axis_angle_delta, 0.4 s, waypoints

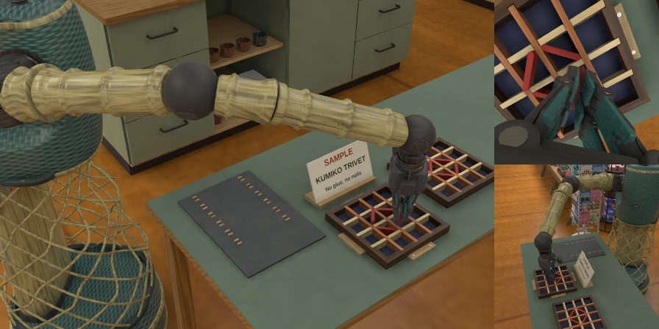R 1015 -320 60, 1 10 -99, 99 -13 0, 7. Base. Camera 747 -1397 982, -7 80 -59, 100 7 -3

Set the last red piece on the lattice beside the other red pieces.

position: 0.3 0.1 -0.2; rotation: 0.10 -0.58 0.81 1.2; gripper: 0.0
base: 0.0 0.0 0.0
